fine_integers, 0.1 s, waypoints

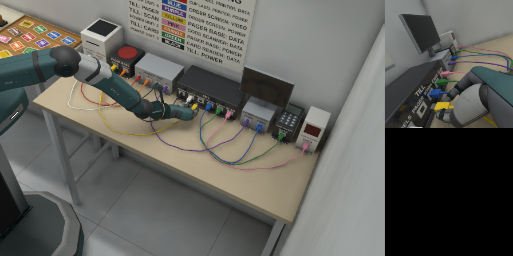R 599 583 896, 7 88 -46, 100 -9 -2, 5, tips 15 32 124, 16 59 126, 7 45 64. Base. Camera 1048 -478 2039, -26 62 -74, 89 45 6
59927,58330,89615,-16423,-14788,-9776,471,1499,3211,12443,1585,5883,12572,694,4480,6367,0,0,0

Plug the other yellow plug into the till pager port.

60017,58642,89475,-16441,-14817,-9787,0,1581,4045,12242,1694,5106,12298,693,4502,6340,-35,0,0
